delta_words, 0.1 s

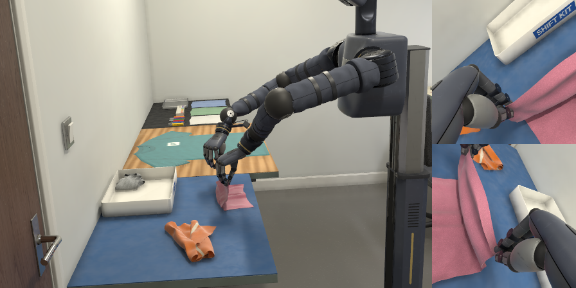R -31 648 2051, -6 99 -9, -56 -11 -82, 0, tips 13 40 125, 20 50 125, 4 48 126, -13 47 122, -28 48 109. L 2 638 1826, -11 99 -1, 99 11 3, 0, tips 15 -40 125, 20 -51 126, 4 -48 126, -13 -47 122, -28 -49 110. Base. Camera 748, -1 26 97, 100 6 0

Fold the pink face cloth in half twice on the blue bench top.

R right 22 down 5 away 3 tipnear 3 tipleft 2t504521492i499488495m501494497r500500500l500501500 L right 22 down 6 away 3 tipleft 4t502479492i499513495m500507497r500500500l500499500
